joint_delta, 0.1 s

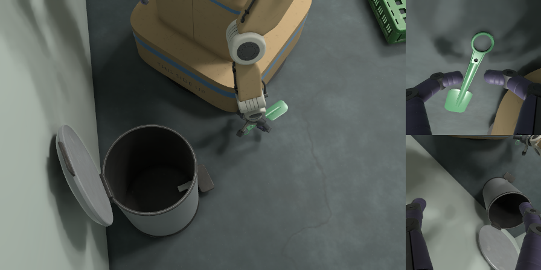R joints 163 -11 -104 73 -84 54 81, 409 -16 688, 0 0 -100, 0 100 0, 126, tips 0 -74 146, 0 74 147. L joints 59 -14 129 48 29 -5 -46, 229 299 18, -21 0 -98, 2 -100 0, 26, tips 0 21 130, 0 -21 131. Torso joints 40. Camera 835 512 1418, -31 -22 -92, -58 82 0

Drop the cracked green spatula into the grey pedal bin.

R501499499499500501499500 L474515484446495513525499i500500500
